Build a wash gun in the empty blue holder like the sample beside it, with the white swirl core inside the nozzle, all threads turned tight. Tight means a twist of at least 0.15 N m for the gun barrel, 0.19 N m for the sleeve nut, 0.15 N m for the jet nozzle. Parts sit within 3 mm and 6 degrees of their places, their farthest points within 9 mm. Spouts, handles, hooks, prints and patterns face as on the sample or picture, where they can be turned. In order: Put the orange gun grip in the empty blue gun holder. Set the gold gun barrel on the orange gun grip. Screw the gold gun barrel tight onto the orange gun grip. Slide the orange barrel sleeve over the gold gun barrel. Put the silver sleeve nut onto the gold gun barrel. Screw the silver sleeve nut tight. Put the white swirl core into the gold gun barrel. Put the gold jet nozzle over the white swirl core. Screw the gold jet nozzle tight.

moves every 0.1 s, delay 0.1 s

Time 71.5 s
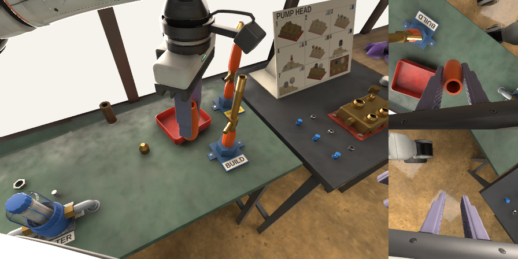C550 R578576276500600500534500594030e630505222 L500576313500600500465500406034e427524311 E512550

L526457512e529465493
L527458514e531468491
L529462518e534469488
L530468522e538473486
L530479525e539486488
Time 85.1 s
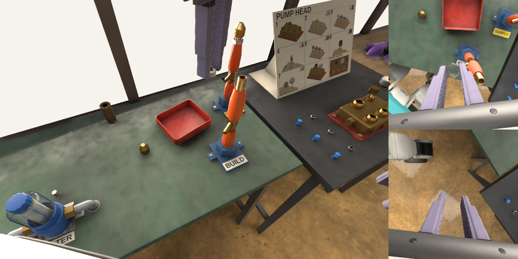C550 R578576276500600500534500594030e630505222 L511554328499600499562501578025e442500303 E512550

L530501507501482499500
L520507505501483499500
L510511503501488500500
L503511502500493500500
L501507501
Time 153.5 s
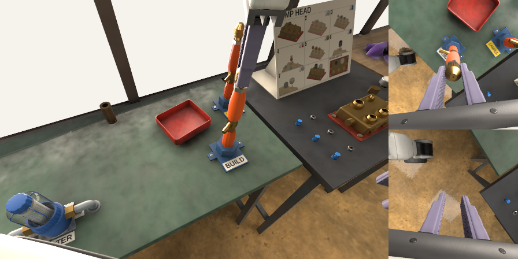C550 R578576276500600500534500594030e630505222 L526561331499600500514500599028e458498300 E512550

L500500500499541500500
L500500500500550500500
L500500500499553500500e499509505
L500500500499554500500
L500500500499554500500e500508504
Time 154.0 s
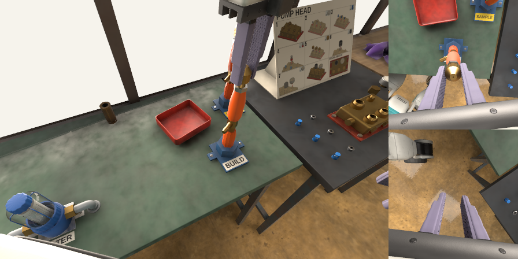C550 R578576276500600500534500594030e630505222 L526561331500600500585500553028e457501302 E512550

L500500500499554500500
L500500500500554500500e501506503
L500500500500554500500
L500500500500555500500
L500500500500555501500e502505502
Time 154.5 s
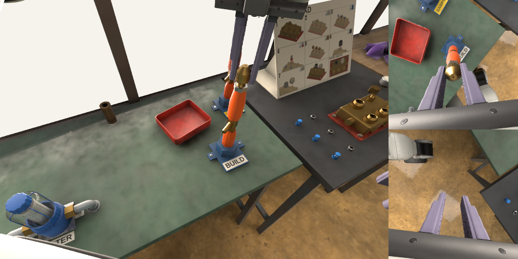C550 R578576276500600500534500594030e630505222 L526561331500600500589500453028e457505305 E512550

L500500500500554501500
L500500500500554500500
L499500500500554500500e501504502
L500500500500554500500
L500500500500554501500
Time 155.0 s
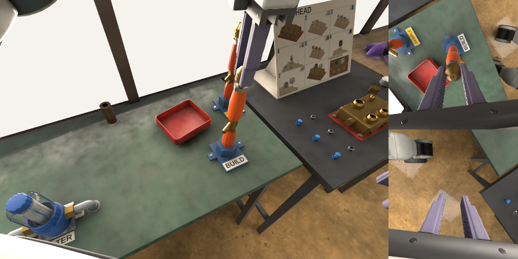C550 R578576276500600500534500594030e630505222 L526561331500600500504500400028e457509306 E512550

L500500500500554501500e502505501
L500500500500555500500
L500500500500555500500e501504501
L500500500500554500500
L500500500500554500500e500501500
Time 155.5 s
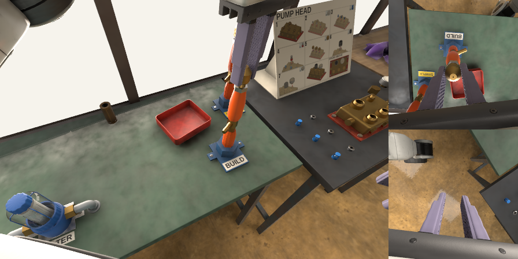C550 R578576276500600500534500594030e630505222 L526561331500600500416500446028e458512307 E512550

L500500500500554500500
L500500500500554500500
L500500500500554500500
L500500500500553500500e498502500
L500500500500546500500
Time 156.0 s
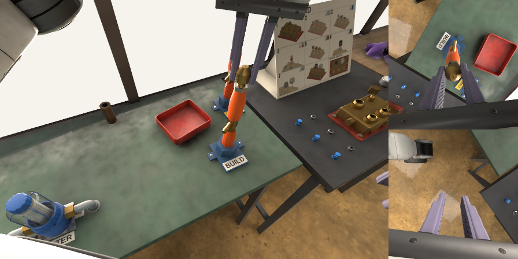C550 R578576276500600500534500594030e630505222 L526561331500600500411500545028e458515308 E512550

L500500500500535500510
L500500500500519500509
L500500500500506500500
L500500500500501500500
hold
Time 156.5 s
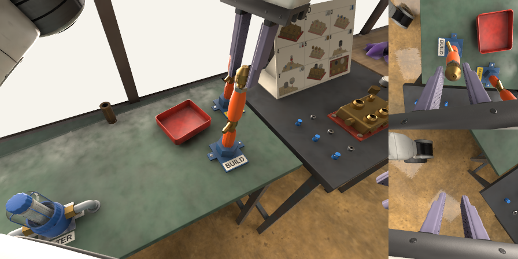C550 R578576276500600500534500594030e630505222 L526561331499600500438500578037e458515308 E512550

hold
L500500500500486500500
L500500500500470500500
L500500500500458500500e498496499
L500500500500450500500
L500500500500447500500
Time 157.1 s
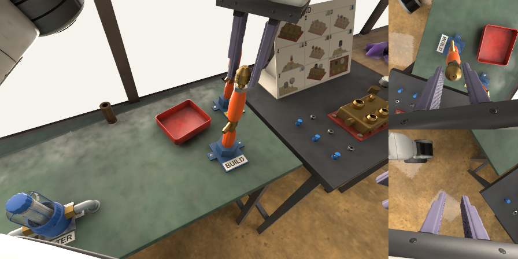C550 R578576276500600500534500594030e630505222 L526562331500600500412500548037e458515308 E512550

L500500500500446500500e499496499
L500500500500446500500
L500500500501446500500e498493498
L500500500500445501500
L500500500500445500500
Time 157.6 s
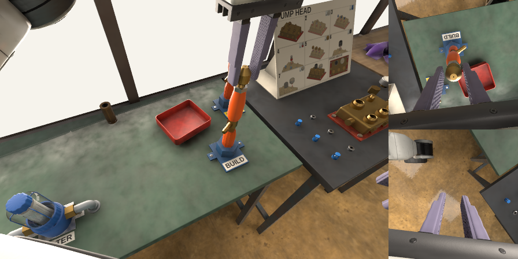C550 R578576276500600500534500594030e630505222 L526562331500600500414500449037e457512307 E512550

L500500500500446500500e499495498
L499500500500446500500
L500499500500446500500
L500500500500446500500e501495499
L500500500500446500500
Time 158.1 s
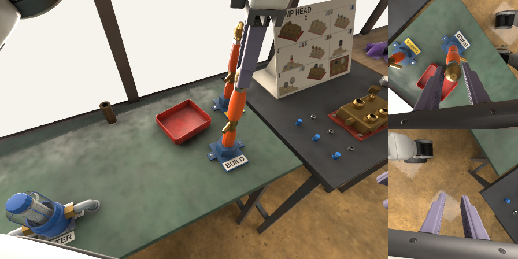C550 R578576276500600500534500594030e630505222 L526561331500600500501500400037e457510306 E512550

L500500500500446500500e500492497
L500500500500446500500
L501500500500446500500
L500500500500446500500e501493497
L500500500500446500500
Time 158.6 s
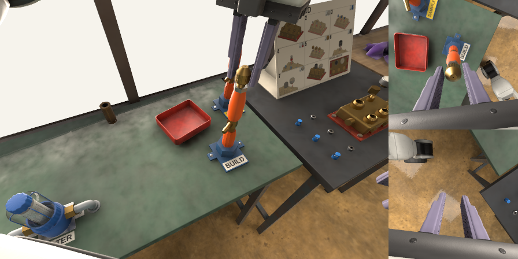C550 R578576276500600500534500594030e630505222 L526561331500600500587500450037e457507305 E512550

L500500499500446500500
L500500500500446500500e500492496
L500500500500446500500
L500499500500446500500
L500500500500446500500e500492495
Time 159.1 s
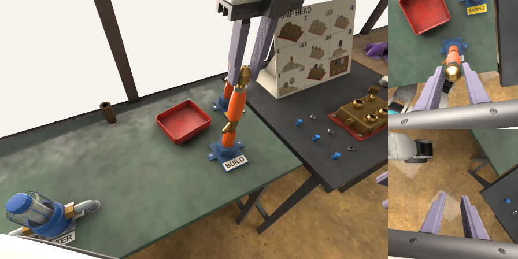C550 R578576276500600500534500594030e630505222 L526562331499600500587501550037e458502303 E512550

L500500500500447500500
L500500500501454500500
L500500500500465500500e500493496
L500500500500481500500
hold
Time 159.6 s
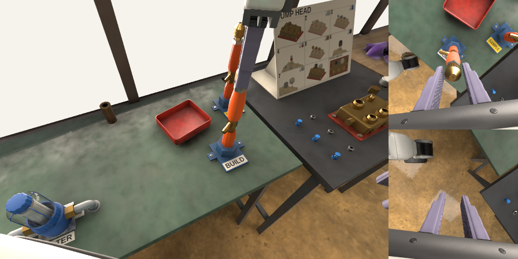C550 R578576276500600500534500594030e630505222 L526562331499600500515500599037e458499301 E512550

hold
L500500500500500500463
hold
hold
hold
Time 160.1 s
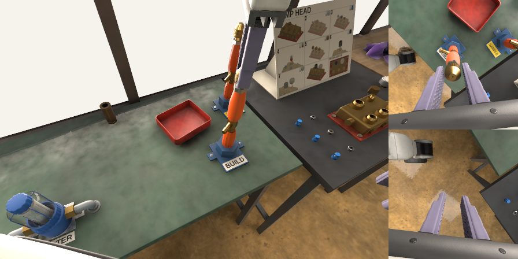C550 R578576276500600500534500594030e630505222 L526562331499600500510500600029e458498300 E512550

L500500500500504500500
L500500500500522499500
L500500500500540499500
L500500500500548500500e499507504
L500500500500550500500
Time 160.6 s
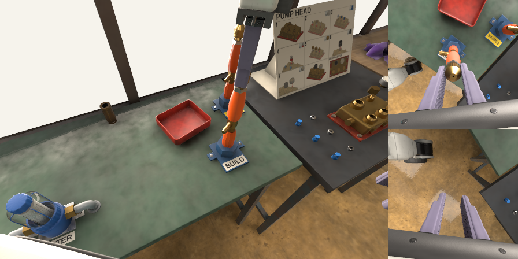C550 R578576276500600500534500594030e630505222 L526562331500600500541500591029e457500302 E512550

L500500500499550500500
L500500500499550500500e500506503
L500500500500550500500
L500500500500550500500
L500500500499550500500e501507503
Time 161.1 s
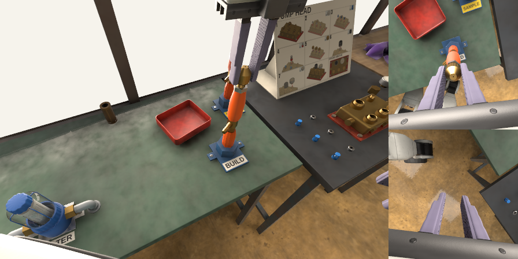C550 R578576276500600500534500594030e630505222 L526562331500600500598500519029e457504304 E512550

L500500500499550500500
L500500500500550500500
L500500500500550500500e501504502
L500500500500551500500
L500500500500551500500
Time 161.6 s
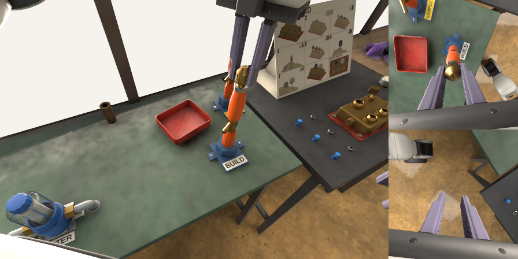C550 R578576276500600500534500594030e630505222 L526562331500600500571500430029e457507305 E512550

L500500500500550500500e503504502
L500500500500550500500
L500500500500550500500
L500500500500550500500e503504502
L500500500500550500500
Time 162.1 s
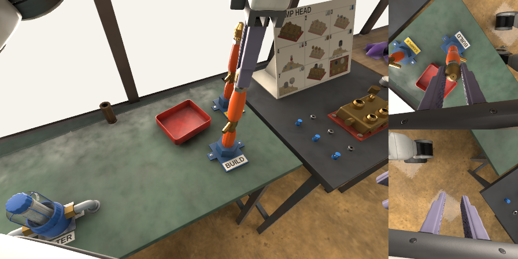C550 R578576276500600500534500594030e630505222 L526562331500600500483500402029e457511307 E512550

L500500500500550500500
L500500500500550500500e501503501
L500500500500550500500
L500500500500551500500
L500500500500550500500e500501500
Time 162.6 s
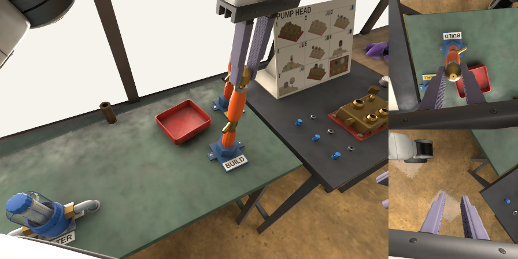C550 R578576276500600500534500594030e630505222 L526562331500600500409500458029e457513307 E512550

L500500500500546500500
L500500500500543500500
L500500500500539500500
L500500500500535500500
L500500499500531500500
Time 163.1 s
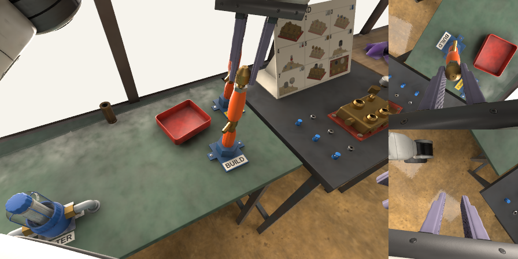C550 R578576276500600500534500594030e630505222 L526562331500600500408500540029e458515308 E512550

L500500500500527500500e500499500
L500500500500521500500
L500500500500516500500
L500500500500509500500
hold
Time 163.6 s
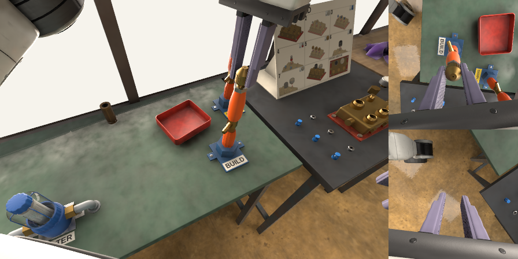C550 R578576276500600500534500594030e630505222 L526562331500600500435500576029e458515308 E512550

hold
L500500500500499500500
L500500500500496500500
L500500500500495500500
L500500500500496500514
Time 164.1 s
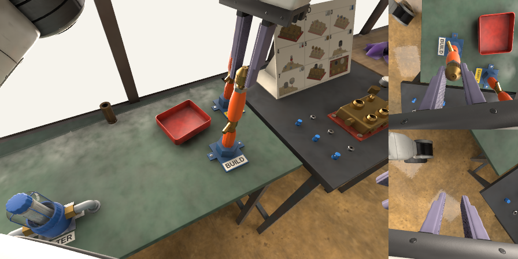C550 R578576276500600500534500594030e630505222 L526562331500600500433500574028e458516308 E512550

hold
hold
hold
hold
hold
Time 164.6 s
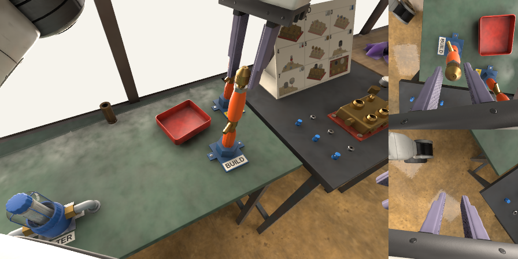C550 R578576276500600500534500594030e630505222 L526562331500600500432500573042e458516308 E512550

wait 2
L500492500
L500481500
L498468499500499500500e504477491
L494461497e501470488
L483465492500498500500e486472491
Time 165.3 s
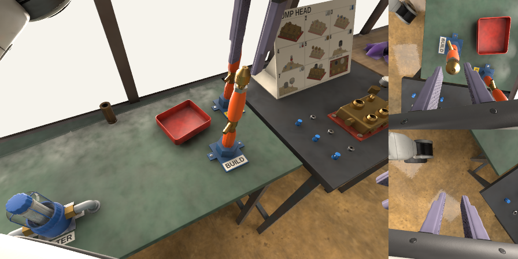C550 R578576276500600500534500594030e630505222 L525551331500600500431500572042e459510306 E512550

L470476488500497500500e469479496
L460489485500497500500e455484498
L456500482500497500500e449490498
L455506481499497500500e448497498
L456509481e451503497
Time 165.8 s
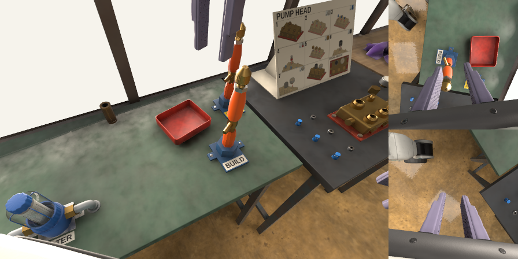C550 R578576276500600500534500594030e630505222 L507543323500600501427500569042e441499303 E512550

L457508482499498501500
L460505483499498501500
L470502487499498500500
L480500491
L490499496
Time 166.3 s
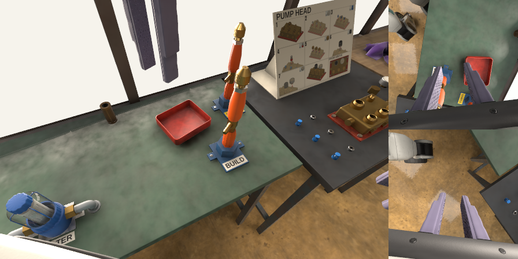C550 R578576276500600500534500594030e630506222 L486546314501600500425500566042e417502300 E512550

hold
L501500500500500501500
hold
hold
hold
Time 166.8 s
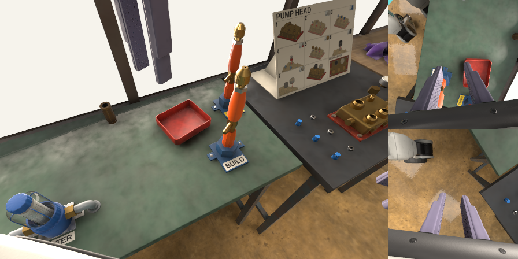C550 R578576276500600500534500594030e630505222 L485546313500600500425500566042e415502299 E512550

hold
hold
hold
hold
hold
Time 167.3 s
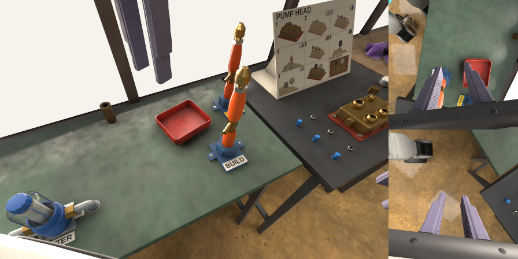C550 R578576276500600500534500594030e630505222 L485546313500600500425500566042e415502299 E512550

hold
hold
hold
hold
hold
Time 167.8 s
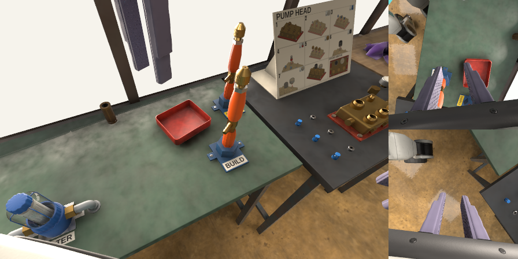C550 R578576276500600500534500594030e630505222 L485546313500600500425500566042e415502299 E512550

done
